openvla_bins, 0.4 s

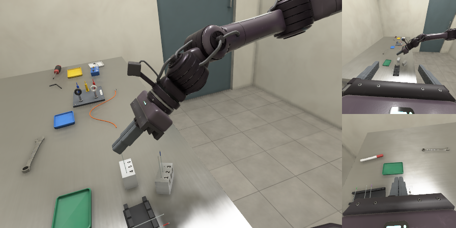R -109 68 479, -68 72 11, -32 -44 84, 0. L 88 54 40, -43 -18 89, 90 -20 40, 110. Camera 397, -9 -87 -49

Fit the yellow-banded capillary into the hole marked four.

128 130 130 128 128 128 5 128 128 128 128 128 128 255
